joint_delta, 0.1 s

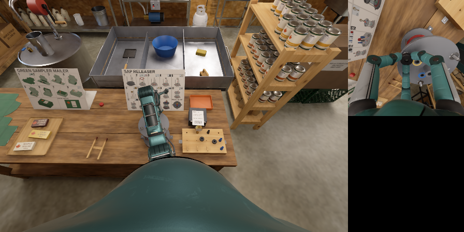R joints -17 27 85 -9 -73 -168, 575 131 203, 0 -1 -100, -100 -7 0, 22, tips 0 -19 150, 18 10 151, -15 9 151. Torso joints 819. Base. Head 1 57. Camera 99 3 900, 54 1 -84, 3 -100 0

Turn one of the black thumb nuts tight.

R498503497485497521485t500510495i482490490m518490490 B500500500
